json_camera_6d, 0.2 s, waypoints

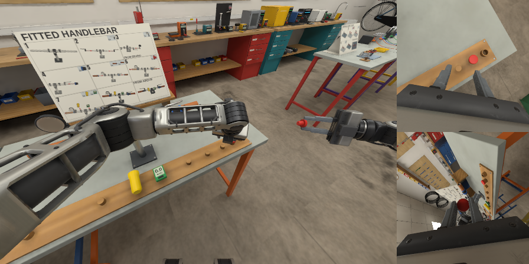R 393 -31 481, -88 -17 44, 0 93 36, 28. L 116 20 535, 12 29 95, 97 18 -17, 52. Base. Head 0 46. Camera 1344, 0 -70 -72
{"right": {"position": [0.393, -0.031, 0.481], "rotation": [0.474, -0.316, 0.822, -0.001, 0.933, 0.359], "gripper": 0.028}, "left": {"position": [0.116, 0.020, 0.535], "rotation": [0.219, -0.940, 0.262, 0.969, 0.178, -0.172], "gripper": 0.052}, "base": [0.000, 0.000, 0.000], "head": [-0.001, 0.802]}

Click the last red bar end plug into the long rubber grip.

{"right": {"position": [0.394, -0.031, 0.480], "rotation": [0.473, -0.316, 0.822, -0.001, 0.933, 0.359], "gripper": 0.000}, "left": {"position": [0.143, 0.008, 0.560], "rotation": [0.245, -0.934, 0.258, 0.961, 0.199, -0.192], "gripper": 0.052}, "base": [0.000, 0.000, 0.000], "head": [-0.001, 0.801]}
